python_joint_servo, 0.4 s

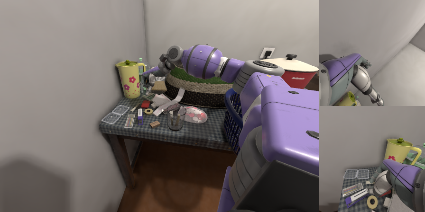R joints 119 89 -80 87 114 -57 7, 518 -447 136, 3 47 -88, 100 -9 -1, 5, tips 15 33 125, 15 61 126, 6 44 74, -10 40 66. L joints 105 16 -29 120 46 -50 110, 455 -82 526, -9 -98 16, -95 3 -31, 96, tips 15 12 123, 21 -106 124, 4 -106 125, -13 -107 122. Torso joints 323. Camera 165 -72 407, 47 -67 -57, -82 -58 0
right.servo_j([2.077, 1.546, -1.402, 1.514, 1.986, -0.991, 0.115])
right.gripper.move(0.005)
right.move_thumb(0.015, 0.033, 0.125)
right.move_index(0.015, 0.061, 0.126)
right.move_middle(0.006, 0.044, 0.074)
right.move_ring(-0.010, 0.040, 0.066)
left.servo_j([1.836, 0.278, -0.502, 2.093, 0.801, -0.874, 1.927])
left.gripper.move(0.096)
left.move_thumb(0.015, 0.012, 0.123)
left.move_index(0.021, -0.106, 0.124)
left.move_middle(0.004, -0.106, 0.125)
left.move_ring(-0.013, -0.107, 0.122)
torso.move(0.323)

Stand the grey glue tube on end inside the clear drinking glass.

right.servo_j([2.025, 1.228, -1.443, 1.076, 2.102, -1.042, -0.308])
left.servo_j([1.838, 0.278, -0.501, 2.092, 0.803, -0.874, 1.927])
